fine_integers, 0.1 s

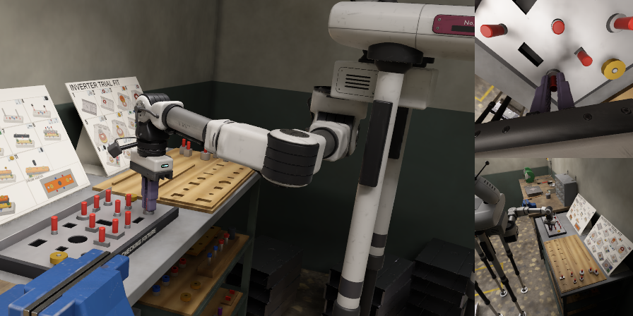R 576 283 909, 0 0 -100, 93 -37 0, 11. Camera -30 1107 1294, 42 -87 -25, -89 -45 9
57581,28289,90860,-25936,-17640,22,1098

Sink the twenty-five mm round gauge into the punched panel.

57581,28287,90859,-25934,-17636,27,2598
